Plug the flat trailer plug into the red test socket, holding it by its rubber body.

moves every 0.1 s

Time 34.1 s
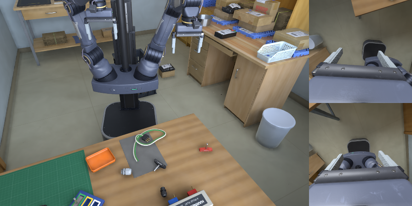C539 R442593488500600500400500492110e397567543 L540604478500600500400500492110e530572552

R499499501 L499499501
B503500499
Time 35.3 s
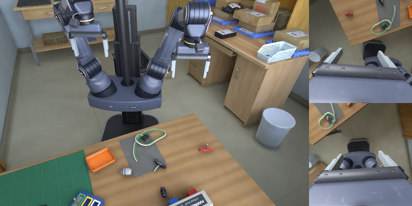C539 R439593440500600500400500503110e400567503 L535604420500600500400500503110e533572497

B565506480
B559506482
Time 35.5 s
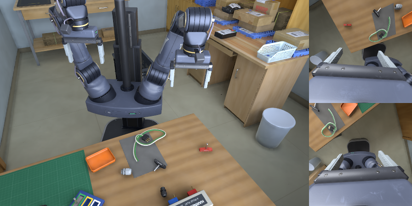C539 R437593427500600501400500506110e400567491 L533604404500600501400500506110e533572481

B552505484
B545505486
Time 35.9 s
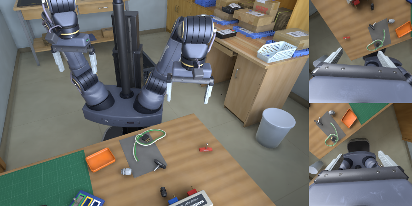C539 R435593411500600501400500509110e399567474 L529604384500600501400500509110e532571460

R500499503 B511501497
hold
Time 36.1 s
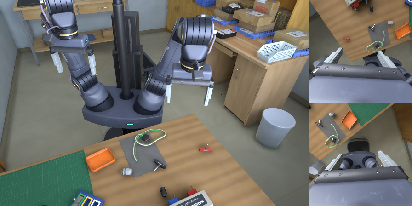C539 R434593410500600500400500510110e399567472 L529604383500600500400500510110e532571457

hold
hold
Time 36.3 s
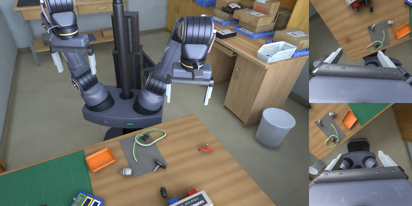C539 R434592410500600500400500510110e399567472 L529604383500600500400500510110e532571457

hold
hold
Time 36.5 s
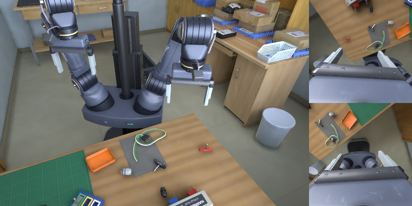C539 R434593410500600500400500510110e399567472 L529604383500600500400500510110e532572456

hold
L497501502500499500460
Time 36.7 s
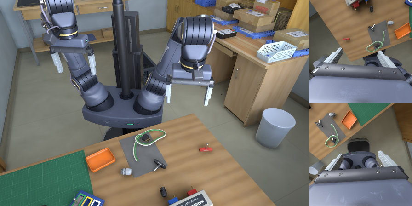C539 R434593410500600500400500510110e399567472 L529604383500600500400500510110e532572456

L494505505500497500460
L486513510500492500460
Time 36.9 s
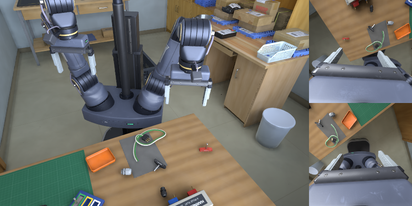C539 R434593410500600500400500510110e399567472 L527606384500600501400500507110e532571457

L477522515500486500500
L468532520500481500500
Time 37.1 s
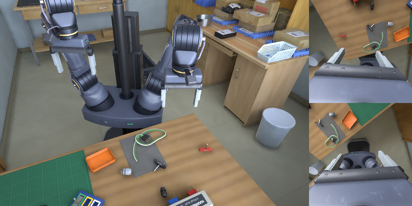C539 R434593410500600500400500510110e399567472 L522611387500600501400500495090e532570461

L464538522499478500460
L462542523499476500469
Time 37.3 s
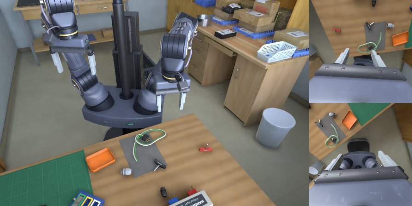C539 R434593410500600500400500510110e399567472 L514620392500600500402500479061e533570466

L462545523500475500500
L464547523500474501500
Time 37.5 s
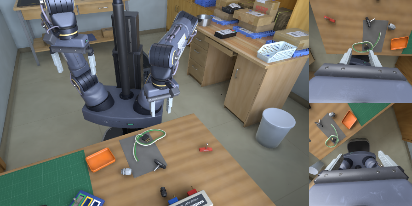C539 R434593410500600500400500510110e399567472 L507630396501600500408501461052e534569469

L467548521500475501500
L471551519500475501500
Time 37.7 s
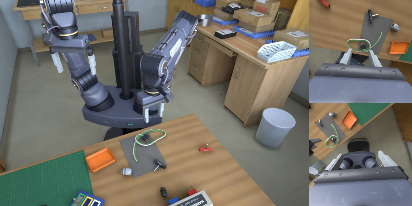C539 R434593410500600500400500510110e399567472 L500640401500600500416500446052e534569470

L474553516500476500500
L480552513500478500500
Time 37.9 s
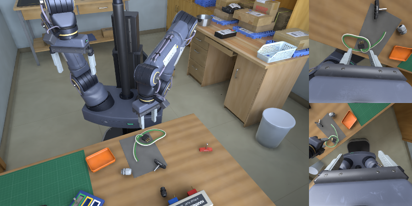C539 R434593410500600500400500510110e400567472 L495652404501600500427501432052e533569469

L485547510500483500500
L492537506500489501500
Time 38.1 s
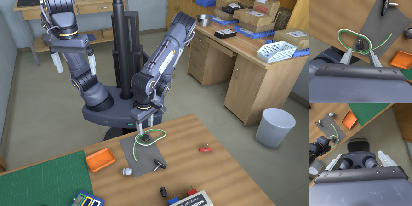C539 R434593410500600500400500510110e400567472 L493661405501600501435501424052e531569465

L495528504500494501500
L499516502
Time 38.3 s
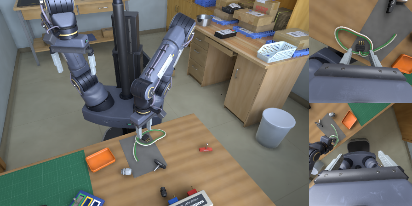C539 R434593410500600500400500510110e399567472 L492666406500600501437501422052e530569463

L500508501499499500500
hold
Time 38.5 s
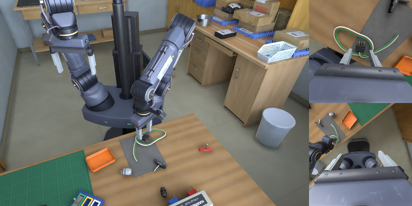C539 R434593410500600500400500510110e399567472 L492667406500600500438500422052e530569462

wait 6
L499499501
hold
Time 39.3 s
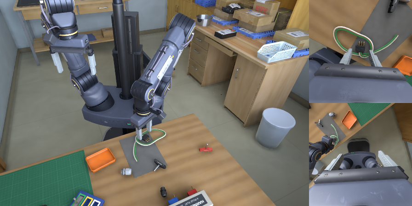C539 R434593410500600500400500510110e399567472 L492667406500600500438500422052e530569462

hold
L500499501
hold
L500500501500500500489
L501503501500497500500
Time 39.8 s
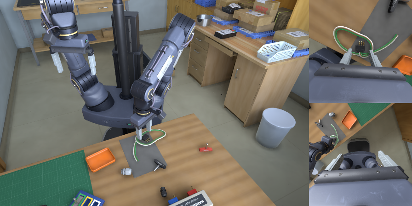C539 R434593410500600500400500510110e399567472 L492667406500600500438500422052e530569462

L502506501500495500500
L502508500500495500500
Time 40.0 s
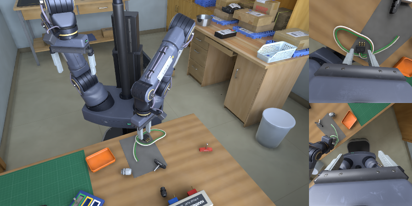C539 R434593410500600500400500510110e399567472 L492669406500600500440500420041e530569462

L501510500500497500500
L500511501500498500500
